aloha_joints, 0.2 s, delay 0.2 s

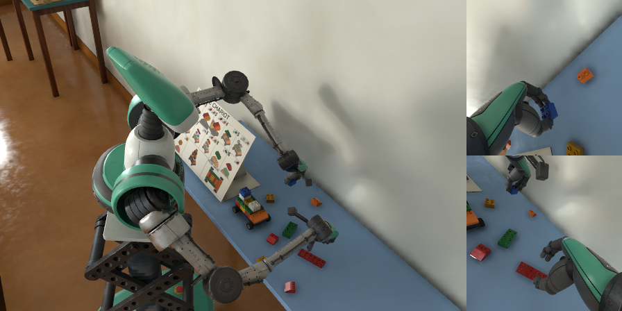R joints 51 33 -42 84 70 -69 -17, 563 -110 87, -12 9 -99, 65 76 -1, 42, tips 15 18 124, 23 75 125, 6 75 125, -10 40 66, -21 39 59. L joints 106 28 -123 91 64 -87 101, 540 214 83, -21 27 -94, -78 -63 0, 26, tips 14 -25 124, 25 -65 125, 7 -66 125, -10 -40 63, -21 -39 57. Torso joints 245. Base. Camera 190 -1113 1285, 7 78 -63, 100 -7 3
[1.848, 0.491, -2.154, 1.585, 1.116, -1.510, 1.757, 0.27, 0.014, -0.025, 0.124, 0.025, -0.065, 0.125, 0.007, -0.066, 0.125, -0.010, -0.040, 0.063, -0.021, -0.039, 0.057, 0.892, 0.576, -0.732, 1.469, 1.213, -1.202, -0.305, 0.43, 0.015, 0.018, 0.124, 0.023, 0.075, 0.125, 0.006, 0.075, 0.125, -0.010, 0.040, 0.066, -0.021, 0.039, 0.059, 0.245, 0.000, 0.000, 0.000]

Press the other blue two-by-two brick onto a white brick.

[1.904, 0.458, -2.093, 1.916, 1.154, -1.673, 1.944, 0.12, 0.018, -0.056, 0.113, 0.022, -0.048, 0.120, 0.006, -0.053, 0.120, -0.010, -0.040, 0.058, -0.020, -0.039, 0.053, 0.890, 0.575, -0.735, 1.466, 1.210, -1.198, -0.304, 0.44, 0.015, 0.018, 0.124, 0.023, 0.075, 0.125, 0.006, 0.075, 0.125, -0.010, 0.040, 0.066, -0.021, 0.039, 0.059, 0.246, 0.000, 0.000, 0.000]
